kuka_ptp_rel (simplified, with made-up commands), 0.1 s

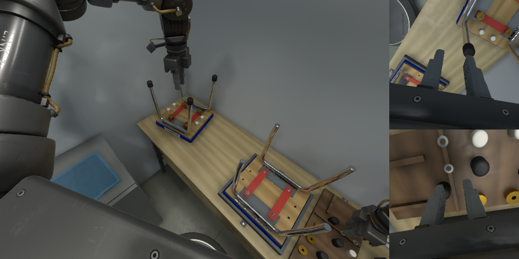R joints 80 67 -117 103 -55 -11 58, 392 -484 82, 0 1 -100, -91 42 0, 26. L joints 123 21 -126 81 -71 34 -125, 601 249 410, 0 -1 -100, 100 -2 0, 29. Torso joints 821. Base. Camera 123 25 753, 61 21 -76, 32 -95 0

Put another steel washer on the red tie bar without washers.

R: PTP_REL {A1 -0.33, A2 0.21, A3 0.08, A4 -0.56, A5 0.31, A6 0.02, A7 0.13}
